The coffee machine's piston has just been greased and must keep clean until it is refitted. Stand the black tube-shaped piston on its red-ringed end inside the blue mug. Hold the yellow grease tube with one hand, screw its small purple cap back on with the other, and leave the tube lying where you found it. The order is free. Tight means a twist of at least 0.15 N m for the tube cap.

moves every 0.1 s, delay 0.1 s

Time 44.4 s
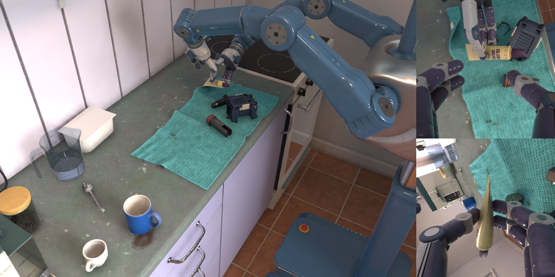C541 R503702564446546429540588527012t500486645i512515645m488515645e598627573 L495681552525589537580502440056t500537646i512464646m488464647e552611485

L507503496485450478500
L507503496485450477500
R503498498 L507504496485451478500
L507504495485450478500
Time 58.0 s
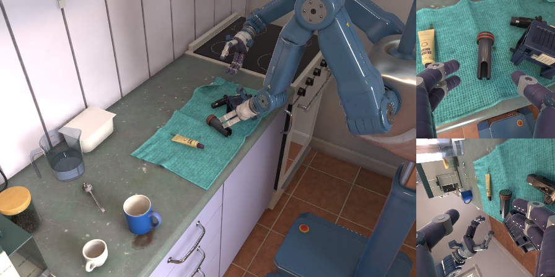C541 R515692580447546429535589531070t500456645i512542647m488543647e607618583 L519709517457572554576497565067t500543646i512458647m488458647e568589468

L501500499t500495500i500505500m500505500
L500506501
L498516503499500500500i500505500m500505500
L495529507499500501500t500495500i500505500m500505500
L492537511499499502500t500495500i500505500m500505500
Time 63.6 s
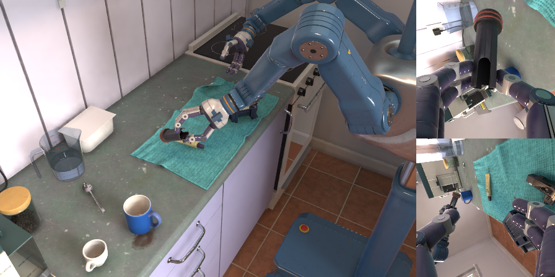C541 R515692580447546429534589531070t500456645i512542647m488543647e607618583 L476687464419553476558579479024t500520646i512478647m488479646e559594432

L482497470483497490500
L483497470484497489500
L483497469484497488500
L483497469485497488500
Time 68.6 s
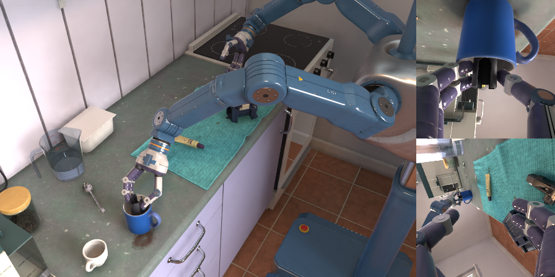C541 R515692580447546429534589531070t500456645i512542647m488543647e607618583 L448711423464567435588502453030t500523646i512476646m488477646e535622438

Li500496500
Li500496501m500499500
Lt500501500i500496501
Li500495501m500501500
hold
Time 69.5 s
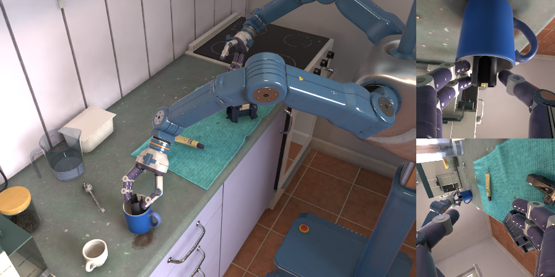C541 R515692580447546429534589531070t500456645i512542647m488543647e607618583 L448710423464567435588502453035t500526646i512472647m488475646e536622438

L510470505i500503500
L511463508t500501500i500504500m500499500
L511461510
L511461511i500502500
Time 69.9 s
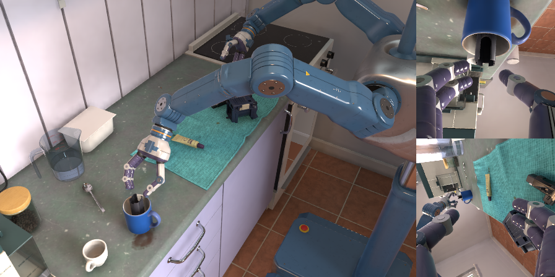C541 R515692580447546429534589531070t500456645i512542647m488543647e607618583 L450697427463567435588502453036t500527646i512472647m488475646e541613437

L510469508500499500500
L508478504
L506488501
L504495498
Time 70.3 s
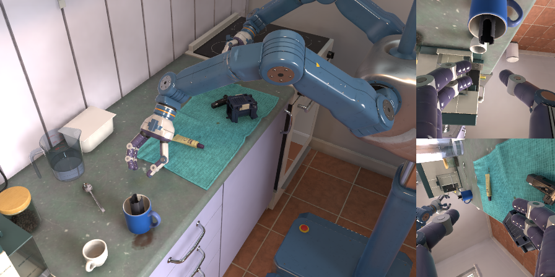C541 R515692580447546429534589531070t500456645i512542647m488543647e607618583 L453686432463567435588502453036t500527646i512474647m488474646e544607438

hold
hold
hold
hold
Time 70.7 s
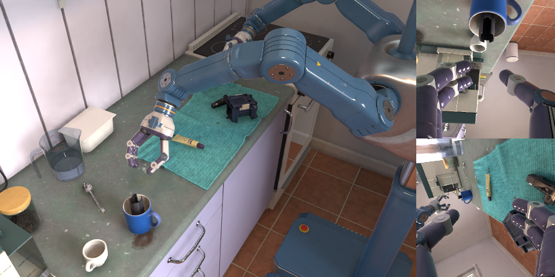C541 R515692580447546429534589531070t500456645i512542647m488543647e607618583 L453685432464567435588502453036t500527646i512474647m488474646e544607438

hold
hold
hold
hold
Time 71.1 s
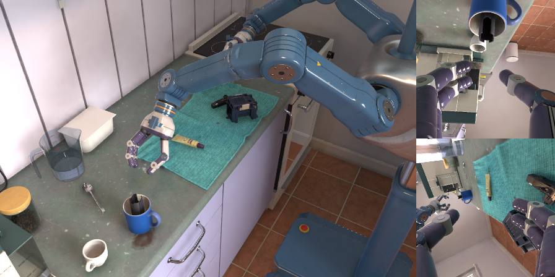C541 R515692580447546429534589531070t500456645i512542647m488543647e607618583 L453685432464567435588502453036t500527646i512474647m488474646e544607438

hold
hold
hold
hold
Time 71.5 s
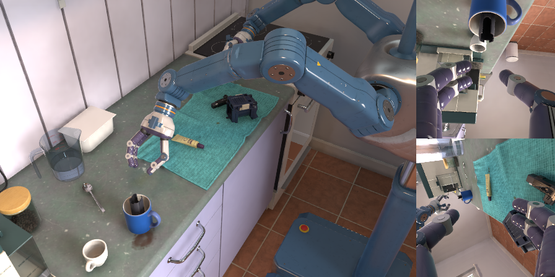C541 R515692580447546429534589531070t500456645i512542647m488543647e607618583 L453685432464567435588502453036t500527646i512474647m488474646e544607438

done
